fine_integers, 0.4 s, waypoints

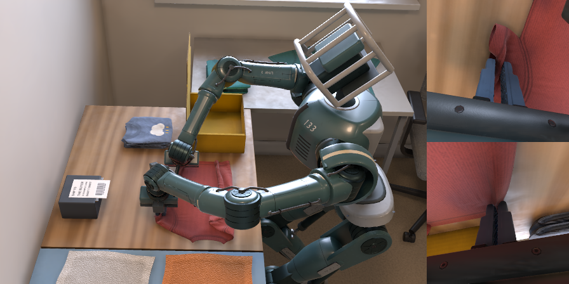R 490 -88 17, -1 -58 -81, 100 -1 0, 3. L 552 125 16, 1 -24 -97, -100 1 -1, 10. Base. Camera 432 1168 1220, -3 -75 -66, -100 1 3
49024,-8822,1744,18793,18554,-6063,310,55179,12454,1605,20847,-21074,2703,974,0,0,0

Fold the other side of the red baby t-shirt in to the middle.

48956,-8856,1438,18812,18601,-6100,569,54722,12555,1112,20851,-21064,2581,674,-23,-2,0
